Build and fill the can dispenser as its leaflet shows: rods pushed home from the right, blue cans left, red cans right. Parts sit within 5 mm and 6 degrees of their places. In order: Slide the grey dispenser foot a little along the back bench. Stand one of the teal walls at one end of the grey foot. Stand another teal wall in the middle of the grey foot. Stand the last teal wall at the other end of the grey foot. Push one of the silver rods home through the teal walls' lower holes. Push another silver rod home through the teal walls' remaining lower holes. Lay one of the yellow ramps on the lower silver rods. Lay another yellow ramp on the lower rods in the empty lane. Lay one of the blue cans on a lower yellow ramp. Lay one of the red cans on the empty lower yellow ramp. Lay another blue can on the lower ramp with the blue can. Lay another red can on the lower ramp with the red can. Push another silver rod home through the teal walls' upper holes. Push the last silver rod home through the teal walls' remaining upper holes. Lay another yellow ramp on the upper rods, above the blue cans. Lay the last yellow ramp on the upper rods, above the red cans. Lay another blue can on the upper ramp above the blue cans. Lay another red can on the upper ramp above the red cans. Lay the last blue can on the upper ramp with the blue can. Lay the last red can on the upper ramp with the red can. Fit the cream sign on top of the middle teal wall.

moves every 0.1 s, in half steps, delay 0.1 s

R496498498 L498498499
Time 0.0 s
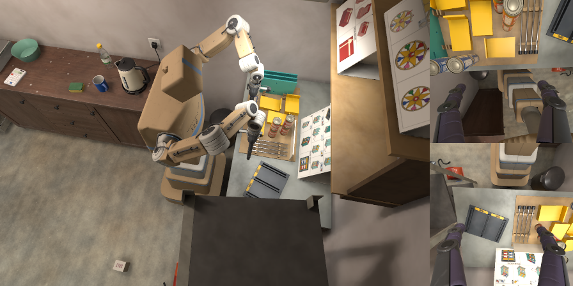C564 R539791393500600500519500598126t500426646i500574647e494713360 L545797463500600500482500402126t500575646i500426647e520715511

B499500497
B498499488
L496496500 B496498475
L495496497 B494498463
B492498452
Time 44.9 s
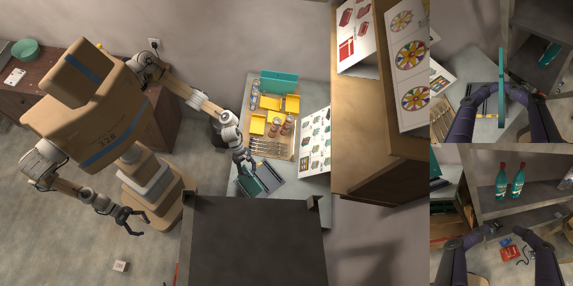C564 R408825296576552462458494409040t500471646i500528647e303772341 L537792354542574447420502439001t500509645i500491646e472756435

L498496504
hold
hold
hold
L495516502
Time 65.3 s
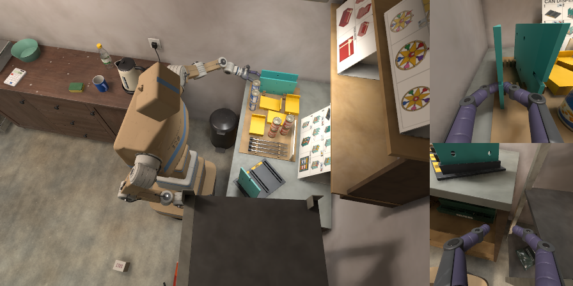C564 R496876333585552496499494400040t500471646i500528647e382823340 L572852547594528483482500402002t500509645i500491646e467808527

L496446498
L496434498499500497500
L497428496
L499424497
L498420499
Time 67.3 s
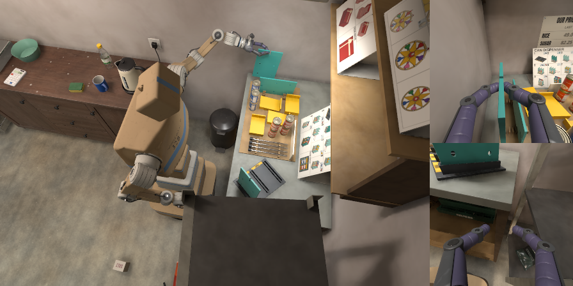C564 R496876333585552496499494400040t500471646i500528647e382823340 L572787547595525482482500402000t500509645i500492645e463796538

L498462499
hold
hold
hold
hold
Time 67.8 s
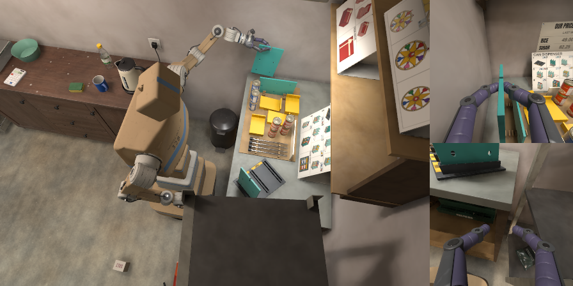C564 R496876333585552496499494400040t500471646i500528647e382823340 L572781547595524482482500402000t500509645i500492645e464791540

L495474484502504496500t500475484i500535476
L495450470503510495500t500473483i500538474
L494426454504516493500i500538473e506466514
L493418443503518490500e508462515
L494414432504520488500
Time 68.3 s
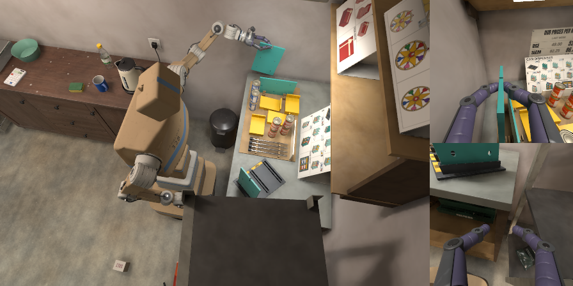C564 R496876333585552496499494400040t500471646i500528647e382823340 L571771540595521475474503403001t500509645i500491645e465788541

L496418422504520487500
L501424413505518485500
L506432407505518485500
L510446404506516483500
L511454398506514483500
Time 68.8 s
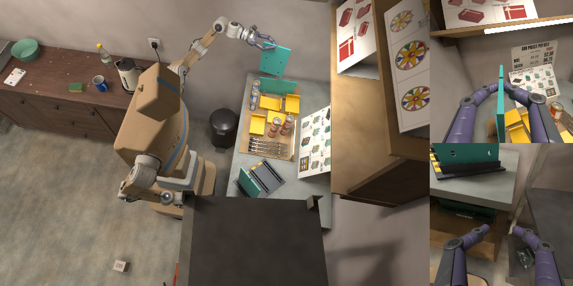C564 R496876333585552496499494400040t500471646i500528647e382823340 L572752519591512461460511409001t500509645i500491645e469781542

L513462393506512483500
L514468391507512481500
L514476391506514483500
L513482388506514483500
L510490391507516486500
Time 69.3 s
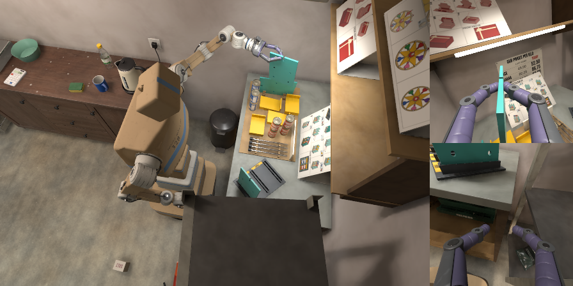C564 R496876333585552496499494400040t500471646i500528647e382823341 L577744491587502452452523415001t500509645i500491645e478781538

L504498390508520488500
L495508390507524490500
L487516393507526495500
L479524395508530502500
L471530398505530507500
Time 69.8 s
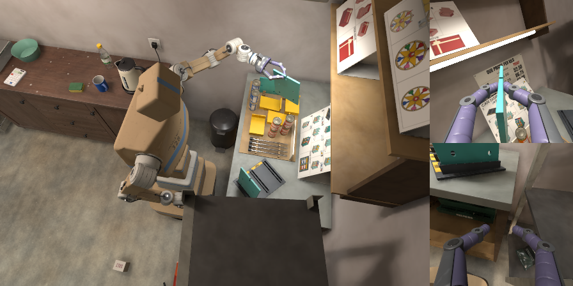C564 R496876333585552496499494400040t500471646i500528647e382823341 L576747462576500435439532428001t500509645i500491645e489785528

L466536402502528510500
L464536402501526512500
L467532401498520513500
L470530395496514513500
L472528394493508514500
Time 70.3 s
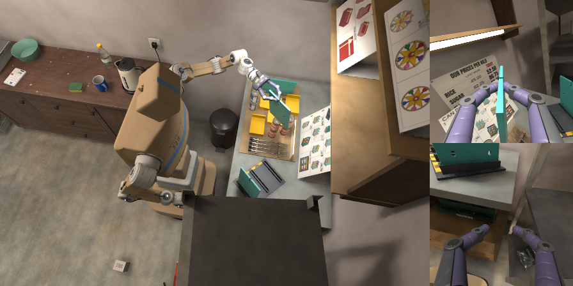C564 R496876333585552496499494400040t500471646i500528647e382823341 L568757435560507420422525443001t500509645i500491646e497788518

L475526394493506514500
L477526394493502514500
L479528395494498513500
L480534396495498511500
L482540397496496512500
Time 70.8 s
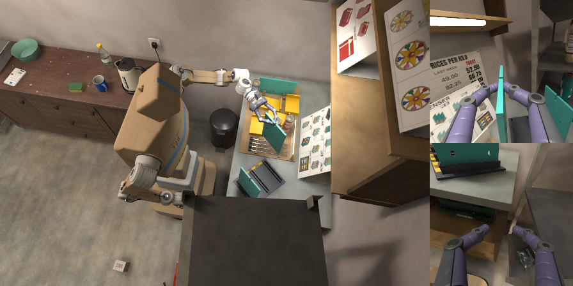C564 R496876333585552496499494400040t500471646i500528647e382823341 L563765407557510418418511444001t500509645i500491646e503795501

L483548400498496513500
L482554406501496512500e493528429
L484560411505496512500
L485564419508496511500
L487564428508496511500
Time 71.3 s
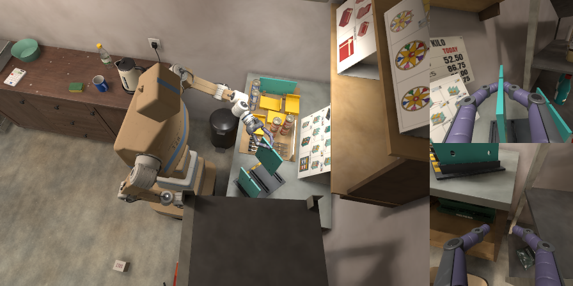C564 R496876333585552496499494400040t500471646i500528647e382823341 L559780382558517420419503442001t500509645i500491646e502803481

L487562437506496510500
L491548455505496507500
L494532472504498504500
L496516487
hold
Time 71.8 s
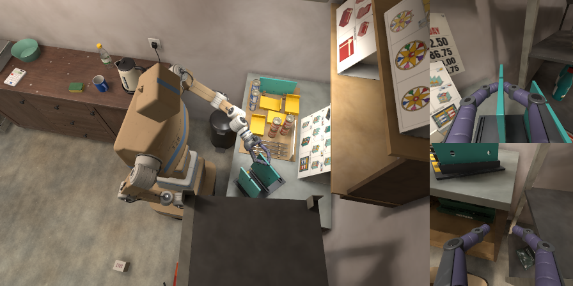C564 R496876333585552496499494400040t500471646i500528647e382823341 L557793369558526423420500440001t500509645i500491646e499806469

hold
hold
hold
L498496504
L499496506
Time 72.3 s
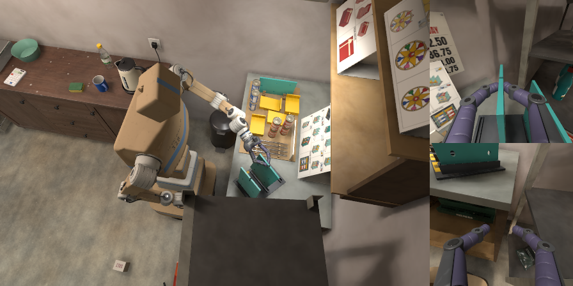C564 R496876333585552496499494400040t500471646i500528647e382823341 L557793368558526423420500440001t500509645i500491646e499807469

L499496506
hold
Lt500472482i500538474
hold
L496498503
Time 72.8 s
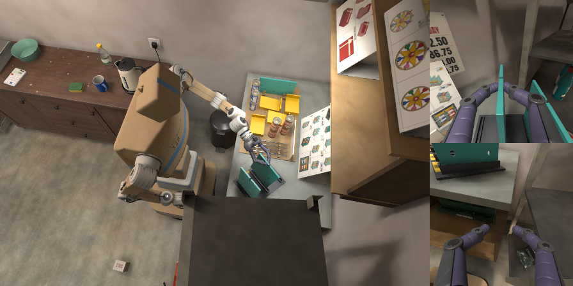C564 R496876333585552496499494400040t500471646i500528647e382823341 L557793369558525423420500440001t500509645i500491646e499807469

L496510504499500497500
L493526505498498495500e487516516
L493532505496498494500e485518517
L494528504
L496518503
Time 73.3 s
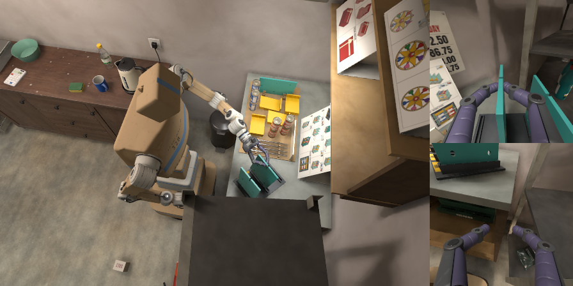C564 R496876333585552496499494400040t500471646i500528647e382823341 L557799370560523423421502439001t500509645i500491646e497809472

L497504501
hold
hold
hold
hold
